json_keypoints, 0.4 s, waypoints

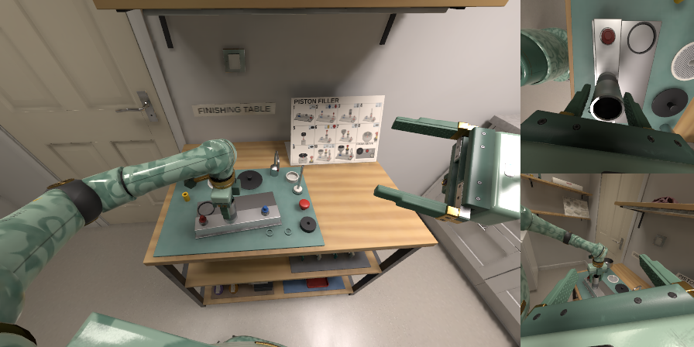R 377 -134 444, 30 95 -7, 89 -25 39, 110. L 448 184 124, 0 0 -100, 99 16 0, 58. Base. Camera 129 16 626, 69 14 -71, 20 -98 0
{"right": {"points": [341.3, -248.1, 453.2, 319.4, -117.7, 419.4, 434.9, -150.1, 469.6]}, "left": {"points": [448.1, 184.0, 244.4, 487.1, 190.2, 124.5, 409.7, 177.7, 124.3]}, "base": [0.0, 0.0, 0.000]}

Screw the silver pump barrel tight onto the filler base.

{"right": {"points": [341.2, -248.0, 453.4, 319.3, -117.6, 419.5, 434.8, -149.9, 469.7]}, "left": {"points": [449.0, 183.8, 244.4, 467.5, 217.9, 124.3, 429.3, 149.4, 124.6]}}
